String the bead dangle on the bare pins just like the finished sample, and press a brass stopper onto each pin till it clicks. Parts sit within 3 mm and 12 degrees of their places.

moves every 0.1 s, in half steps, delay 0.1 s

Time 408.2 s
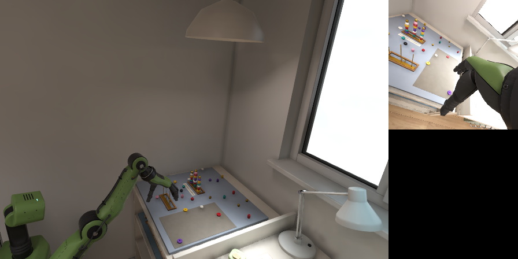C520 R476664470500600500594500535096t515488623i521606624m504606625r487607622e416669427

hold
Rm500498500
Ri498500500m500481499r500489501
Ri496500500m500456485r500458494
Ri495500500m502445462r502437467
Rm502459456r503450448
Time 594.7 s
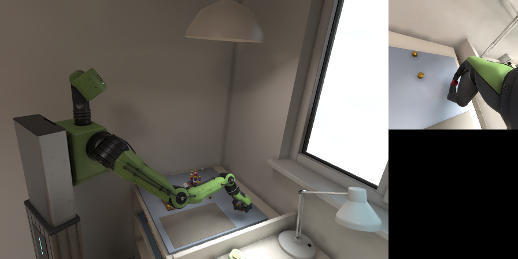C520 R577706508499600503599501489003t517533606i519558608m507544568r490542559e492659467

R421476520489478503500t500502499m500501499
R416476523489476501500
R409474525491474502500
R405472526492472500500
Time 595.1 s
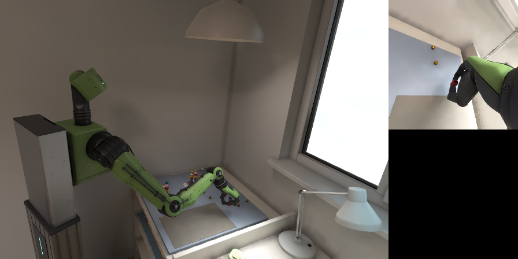C520 R560700512499600494600502504004t517533607i519558608m506544567r490542559e486667462

R402470527494470500500
R400470526496470501500
R398468528498470501500
R398468528500470500500
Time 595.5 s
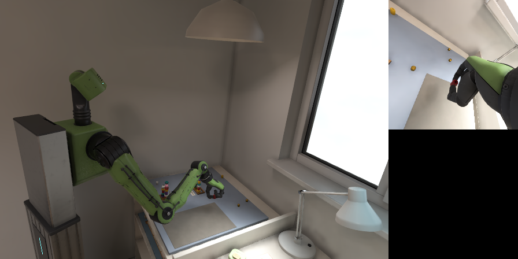C520 R539694516501600490597501525004t517533607i519558608m506544567r490542559e477674459

R398470528502470501500
R398470528504470501500
R398470528506468502500
R398468528506468502500
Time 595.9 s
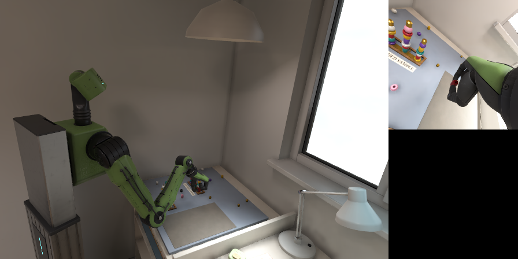C520 R518687521503600493589501545004t517533607i519558608m506544567r490542559e468680459

R398470528507470504500
R398470528509470505500
R398470526511470505500
R400468526513470504500
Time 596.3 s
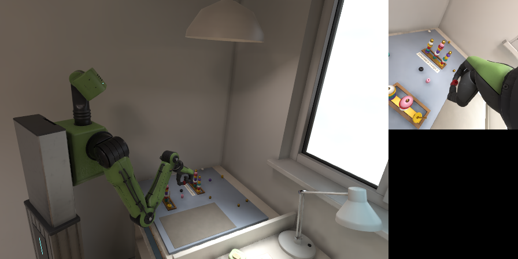C520 R497681526502600499577499564004t517533607i519558608m506544567r490542559e456685465

R407472526511470505500
R418478523509472505500
R445484515507484504500
R469490505505494506500
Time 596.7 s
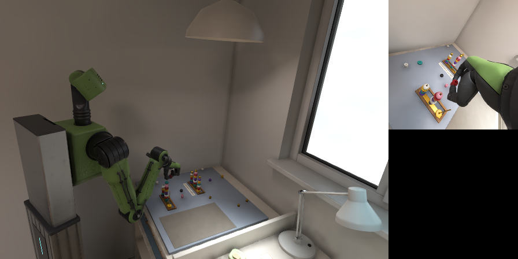C520 R479676531499600507563495577004t517533607i519558608m506544567r490542559e440687474

R487494502
R496498501501500502500
R499500502
hold
hold
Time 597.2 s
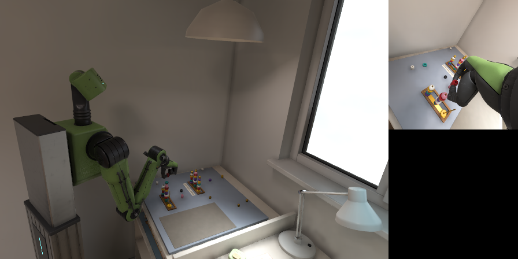C520 R477675531497600508563495578004t517533607i519558608m506544567r490542559e437687476

hold
hold
hold
R502500501
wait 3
B500500495
B500500481
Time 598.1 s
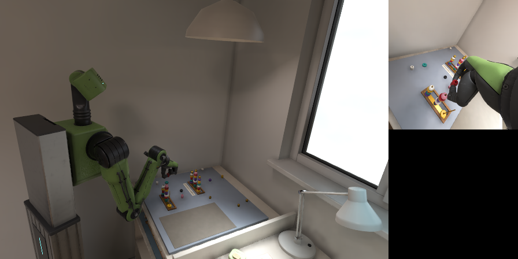C520 R477675531497600508563495578004t517533607i519558608m506544567r490542559e437687476

B500500463
B500500452
B500500455
B500500470
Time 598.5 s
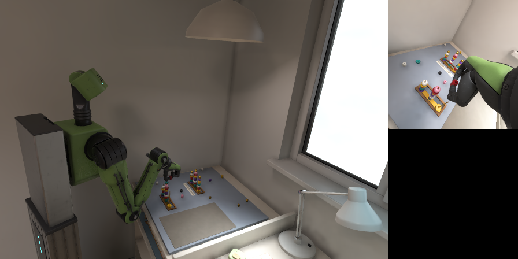C520 R482675523498600509569495572004t517533607i519558608m506544567r490542559e438687471

hold
hold
hold
hold
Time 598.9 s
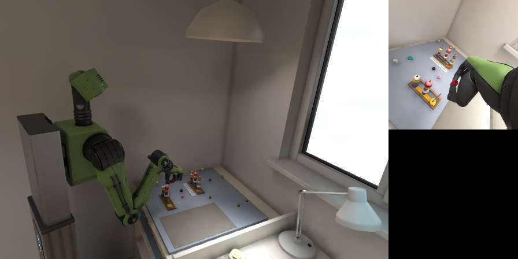C520 R485675518498600509573495568004t517533607i519558608m506544567r490542559e438687469

hold
hold
R500506502498498500500
R500514502496498501500
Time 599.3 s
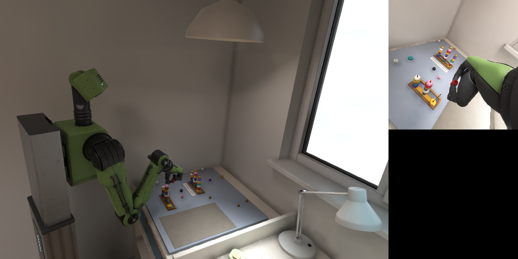C520 R485675518498600509573495568004t517533607i519558608m506544567r490542559e438687469

R495528495499506508500
R490538488502516512500
R488534488505516509500
R491520493508510503500
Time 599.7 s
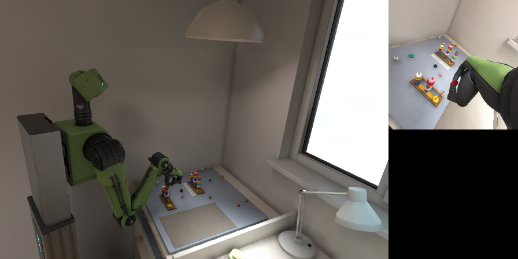C520 R484680517494599508576500565004t517533607i519558608m506544567r490542559e435688465

R496508497
R500504500502502498500
hold
hold
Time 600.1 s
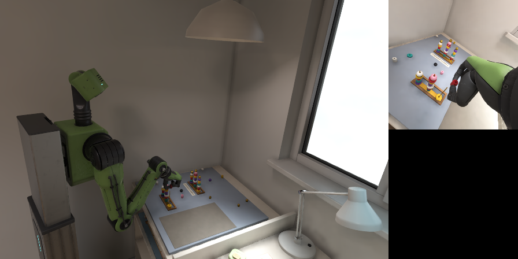C520 R483683516493599512579498561004t517533607i519558608m506544567r490542559e431689462

hold
hold
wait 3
R495510505502496498500
R490522511503494496500
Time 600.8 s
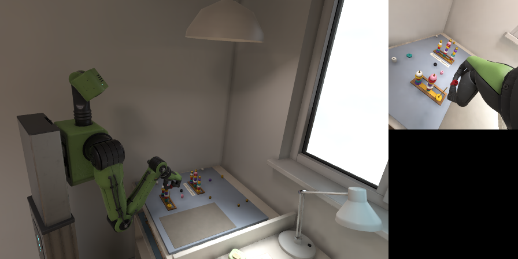C520 R483683516493599512579498562004t517533607i519558608m506544567r490542559e431689461

R491528509503494496500
R495528503
R500534500
R500542500500502500500
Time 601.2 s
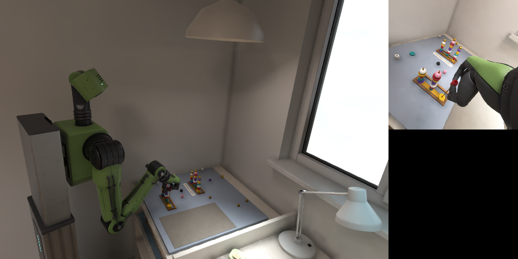C520 R482689518495599513577495564004t517533607i519558608m506544567r490542559e425689459

R500552500
R500558500500502500500
R500558500
R500550500502502500500
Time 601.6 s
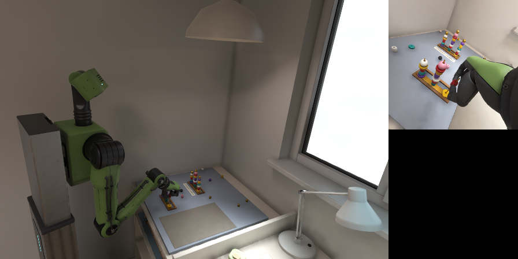C520 R482700518495599513577496563004t517533607i519558608m506544567r490542559e420689454

R500530500
hold
R500500498500500500500
hold
Rt501502499
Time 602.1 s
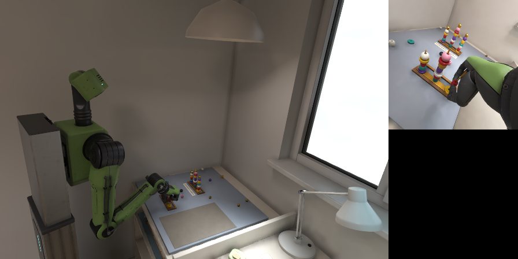C520 R482705518495599514578495562004t517533607i519558608m506544567r490542559e417689451

Rt500501500i500498499
R500498500t500499500i500501500
R500496500t500498500i500502500
R500494500t500497501i500503500
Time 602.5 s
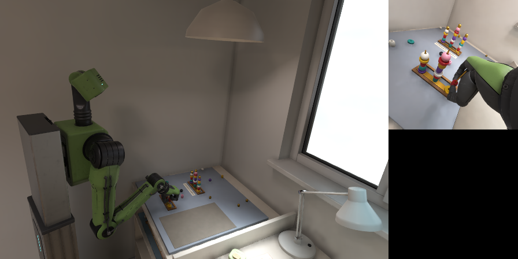C520 R482705518495599514578495562005t518532607i518560609m506544567r490542559e417689451

R500480500t500495501i500504499
R500460500500498500500t499492500i499509499m500499503r500499502
R500438500t499495500m500499505r500499504
R502426500500498500500t500498499i499505500m500500505r500499505
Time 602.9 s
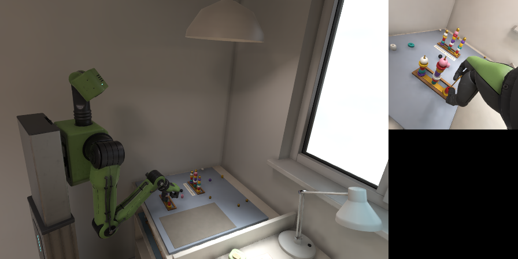C520 R482699518495599514578495563015t517525607i518567608m506544568r490541560e418689452

R517434493498504498500t500500499m500500504r500500504
R543456480497514495500m500500503
R570478464497524495500
R588492455495532493500r500500501
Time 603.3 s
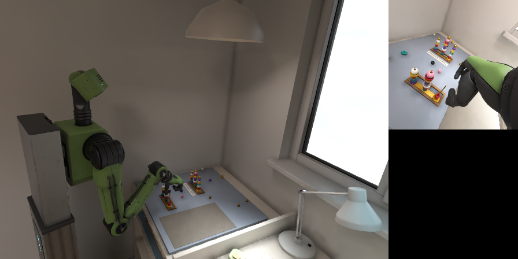C520 R487687515498599513581494558017t517524606i517569608m506544574r490541565e429689456

R597500450495536493500
R599502450497536491500
R599502448499538492500
R599502448501538492500
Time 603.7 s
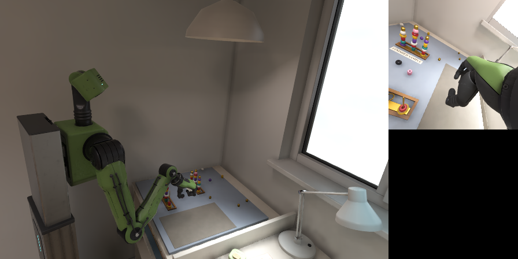C520 R507687505506599510593491536017t517524606i517569608m506544574r490541566e447687444

R599500448501536492500
R599500446503536492500
R599500446505536491500
R599502446507536491500
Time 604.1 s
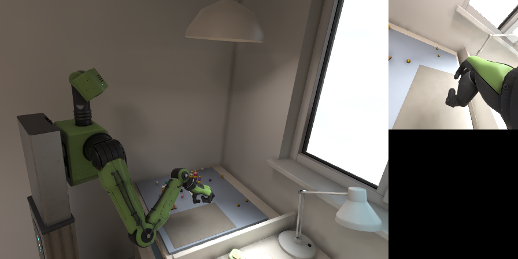C520 R528688494513599509599486510017t517524606i517569608m506544574r490541566e461680433

R599500448509534491500
R599500446512534490500
R597500446514532488500
R597500446516532488500
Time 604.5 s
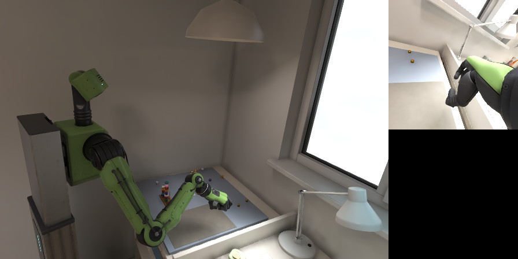C520 R549688484522597512597480484017t517524606i517569608m506544574r490541566e471673427

R597500446518530489500
R597500446520530489500
R593498449522528487500
R586498453524526490500
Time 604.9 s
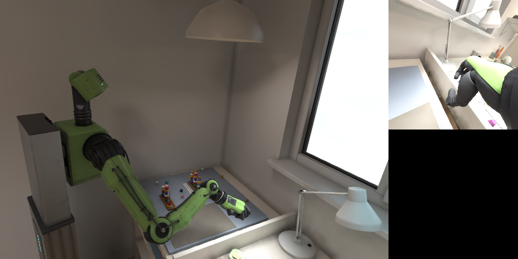C520 R570688474532593520589477461017t517524606i517569608m506544574r490541566e478667423

R569500462520520491500
R549500473515514494500
R525498484509508495500
R509496491504504499500
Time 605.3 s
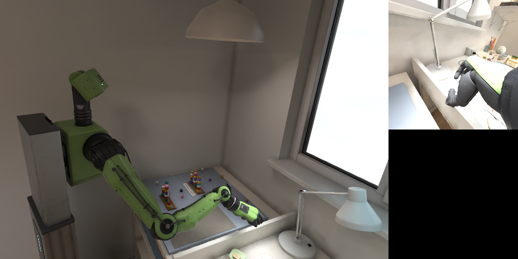C520 R583688467540588527582479447017t517524606i517569608m506544574r490541566e483663424

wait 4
R498500500
hold
R498500500500500500500
hold
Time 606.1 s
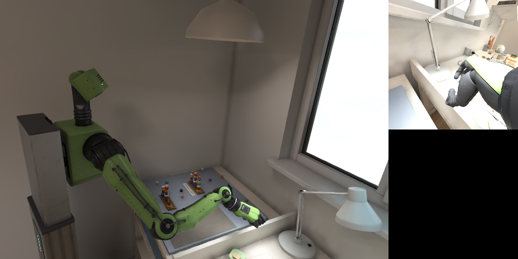C520 R584688467541587527581479445017t517524606i517569608m506544574r490541566e483662424

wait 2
B500500503
B500500512
B500500524
R499500504 B500500537
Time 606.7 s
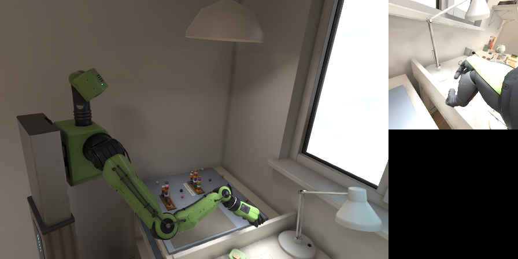C520 R584688469541587528582479446017t517524606i517569608m506544574r490541566e484662425

B500500547
R499498504 B500500556
B500500564
R499498502 B500500571
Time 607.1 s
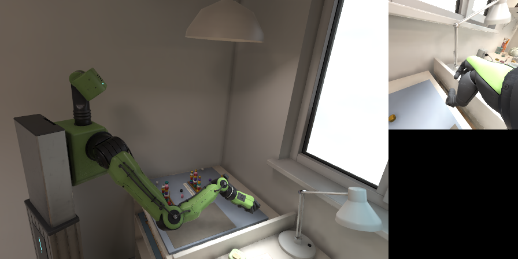C520 R582688494537587533588479457017t517524606i517569608m506544574r490541566e488662438

B500500576
R499500502 B500500580
B500500582
B500500583
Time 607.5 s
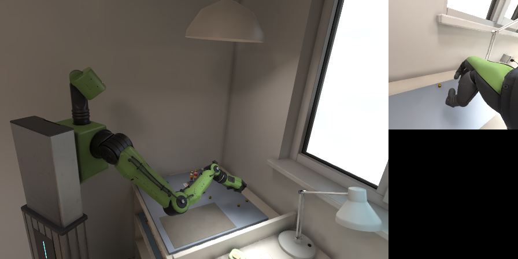C520 R572688536529587540595479477017t517524606i517569608m506544574r490541566e492662462

B500500581
B500500578
B500500573
B500500567
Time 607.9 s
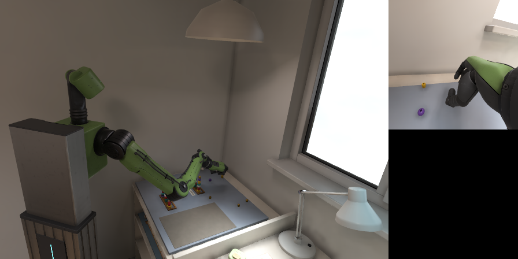C520 R550688578519587545598479500017t517524606i517569608m506544574r490541566e491662487

B500500559
B500500550
B500500540
R502500499 B500500529
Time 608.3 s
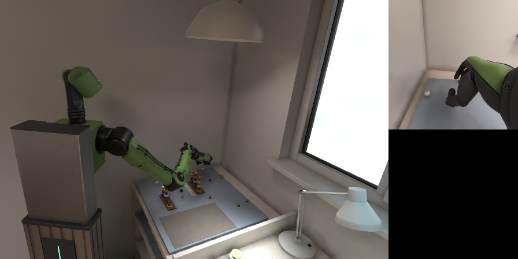C520 R528688606510587548596479517017t517524606i517569608m506544574r490541566e486662505

B500500517
R502500496
hold
hold
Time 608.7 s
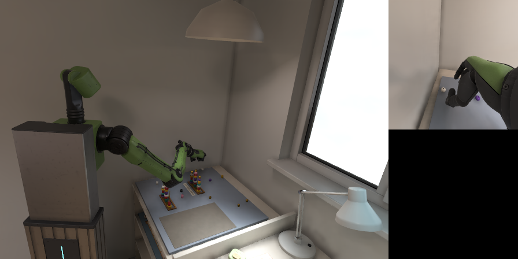C520 R520688614508587548595479523017t517524606i517569608m506544574r490541566e484662511

hold
hold
hold
hold
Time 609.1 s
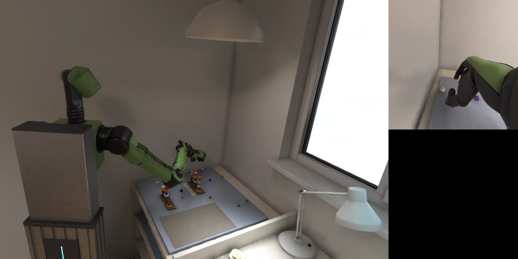C520 R521688613508587548595479522017t517524606i517569608m506544574r490541566e484662511

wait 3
R514496488498504497500
R532494476497508495500
R554502461494514494500
R566516455493518497500
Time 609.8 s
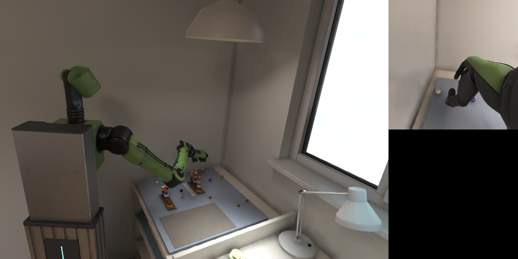C520 R525687610511588547595477519017t517524606i517569608m506544574r490541566e486661509

R570534465494520502500
R563546486498520508500
R538552520506514515500
R506554549511506519500
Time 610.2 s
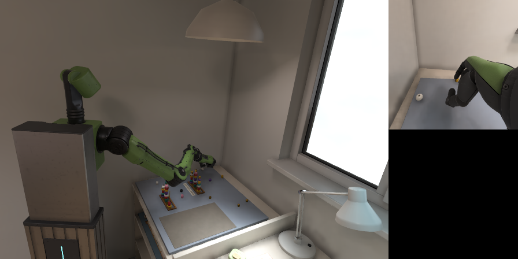C520 R539695605514589542598481507017t517524606i517569608m506544574r490541566e488659509

R482548566512500521500
R470542566512498518500
R474530551509498513500
R482522531506498508500
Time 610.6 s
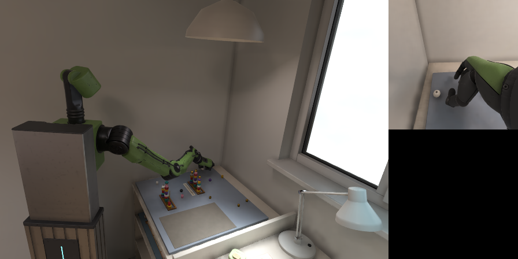C520 R535705618502587550600494505017t517524606i517569608m506544574r490541566e480660523

R493512514503500505500
R496506505
hold
R500500500
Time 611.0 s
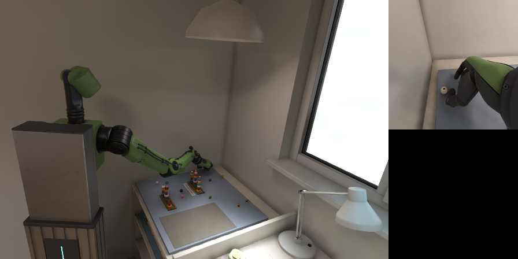C520 R533708621499586551600498505017t517524606i517569608m506544574r490541566e477659528

hold
R500500500
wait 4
R498500501
hold
hold
hold
R489500512502496499500
R480500523502492499500
R476500528500490500500
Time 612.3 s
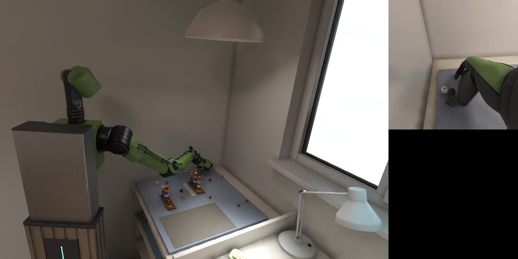C520 R532708622499586552600497507017t517524606i517569608m506544574r490541566e477659528

R478498525500492500500
R486498515500494500500
R493498507
hold
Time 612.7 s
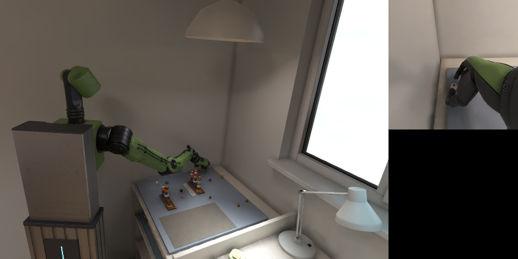C520 R528707627496586551599497512017t517524606i517569608m506544574r490541566e474658532

hold
hold
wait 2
R506506501
R510514500
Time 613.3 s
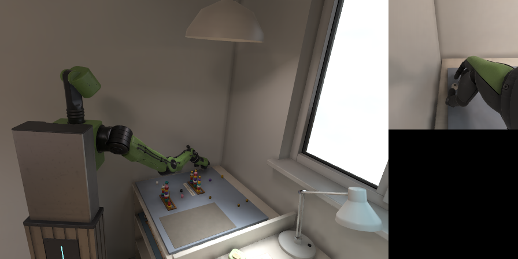C520 R528708627496586552599497513017t517524606i517569608m506544574r490541566e474658532

R511522502500498500500
R511526502
R507526500500496500500
R504522499
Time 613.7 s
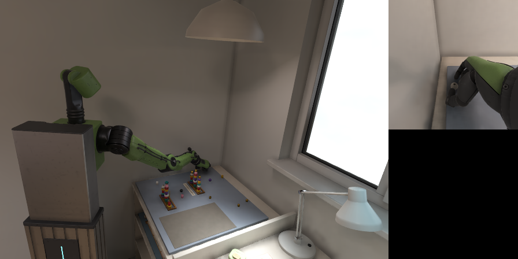C520 R530712628495586551599498514017t517524606i517569608m506544574r490541566e474656535

R502514499500498500500
R502506499
hold
hold
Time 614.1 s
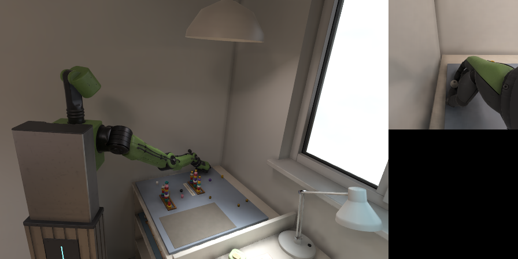C520 R530715628494586551599498516017t517524606i517569608m506544574r490541566e473654537

hold
Rt500505500i500495500
hold
Ri500495500
Ri501495500
Rt500501500i500495500
